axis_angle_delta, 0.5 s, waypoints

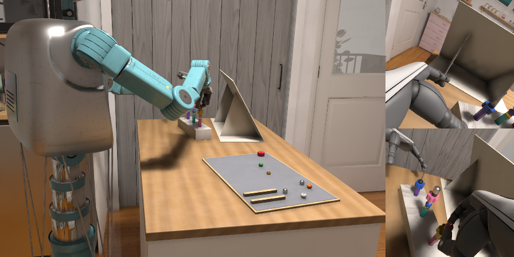R 580 -47 128, -7 17 -98, 92 40 0, 4, tips 18 33 106, 18 59 108, 7 44 64. L 635 193 95, -8 -92 -37, -99 4 12, 96, tips 15 12 123, 21 -106 124, 4 -106 125. Base. Camera -360 -1256 463, 57 77 -27, 81 -59 2

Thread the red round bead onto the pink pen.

right position: 0.0 0.0 0.0; gripper: 0.8; thumb: 0.0 -0.4 0.1; index: 0.0 0.3 -0.1; middle: 0.0 0.0 0.0
left position: 0.0 0.0 0.0; thumb: 0.0 0.0 0.0
base: 0.0 0.0 0.0
